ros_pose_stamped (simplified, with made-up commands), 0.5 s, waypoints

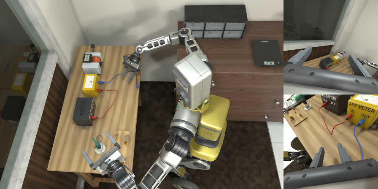R 514 -167 86, 21 74 -64, 96 -28 0, 40. L 359 377 453, 87 -48 -7, -47 -88 10, 110. Base. Camera -36 609 1503, 25 -43 -87, -92 -37 -8
right_pose: {position: {x: 0.5136, y: -0.1671, z: 0.0856}, orientation: {x: -0.723, y: -0.544, z: -0.340, w: 0.257}}
right_gripper: {position: 0.0397}
left_pose: {position: {x: 0.3591, y: 0.3768, z: 0.4530}, orientation: {x: 0.716, y: -0.147, z: 0.652, w: 0.201}}
left_gripper: {position: 0.1100}
base: {forward: 0.0000, left: 0.0000, turn_left: 0.000}

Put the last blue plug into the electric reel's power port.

right_pose: {position: {x: 0.4493, y: -0.1957, z: 0.0623}, orientation: {x: -0.595, y: -0.688, z: -0.272, w: 0.312}}
left_pose: {position: {x: 0.3592, y: 0.3769, z: 0.4534}, orientation: {x: 0.716, y: -0.146, z: 0.652, w: 0.201}}
